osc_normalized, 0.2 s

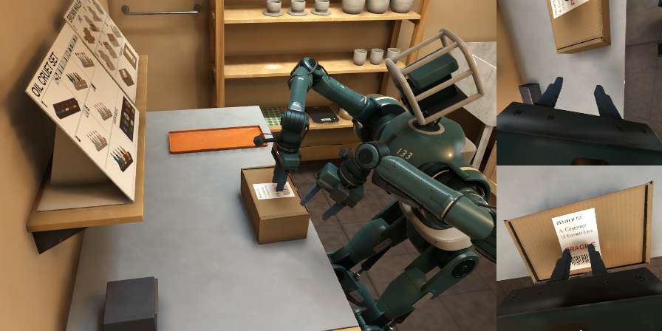R 467 -16 970, 15 0 -99, 0 -100 0, 32. L 431 190 1035, 47 -23 -85, -77 36 -52, 60. Base. Camera 804 982 1728, -20 -81 -55, -98 22 3

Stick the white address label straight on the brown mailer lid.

[-0.101, -0.001, -0.027, 0.000, 0.000, 0.000, 0.41, 0.000, 0.008, 0.002, 0.000, 0.000, 0.000, -0.09, 0.000, 0.000, 0.000]
